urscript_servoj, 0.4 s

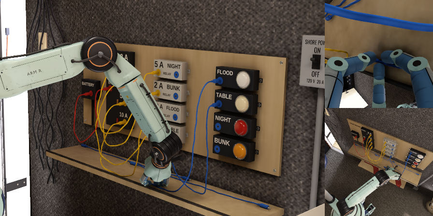R joints 15 57 83 70 55 49, 574 28 18, 24 70 -67, -38 -57 -73, 10, tips 0 -13 146, 12 5 146, -11 7 147. Torso joints 246. Base. Camera -320 -1475 583, 52 84 -18, 85 -52 2
servoj([0.2582, 1.0022, 1.4515, 1.2252, 0.9563, 0.8487])
rq_move(237)
set_thumb([0.000, -0.013, 0.146])
set_index([0.012, 0.005, 0.146])
set_middle([-0.011, 0.007, 0.147])
set_torso([0.246])
set_base([0.000, 0.000, 0.0000])

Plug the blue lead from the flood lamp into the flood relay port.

servoj([0.2569, 1.0190, 1.4386, 1.2272, 0.9544, 0.8468])
rq_move(255)
set_thumb([0.000, -0.007, 0.146])
set_index([0.006, 0.004, 0.146])
set_middle([-0.005, 0.003, 0.147])
